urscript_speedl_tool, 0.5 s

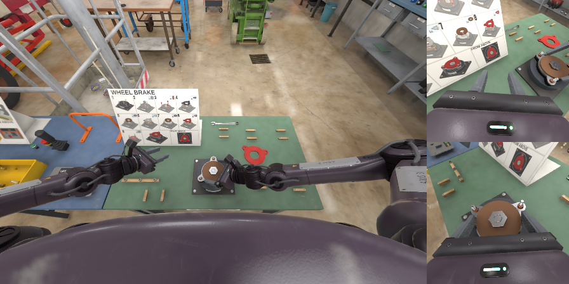R 3 632 251, -67 65 37, 50 1 87, 103. L -227 571 309, 50 59 64, 79 0 -61, 46. Base. Head 0 57. Camera 708, 0 84 54, 100 0 0

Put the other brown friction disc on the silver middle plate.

speedl(in_tool([-0.001, 0.000, 0.001, 0.00, 0.00, -0.01]), a=5) # right
rq_move(0) # right
speedl(in_tool([0.000, 0.000, 0.000, 0.00, 0.00, 0.00]), a=5) # left
rq_move(149) # left
set_base([0.000, 0.000, 0.000])
set_head([0.00, 0.00])
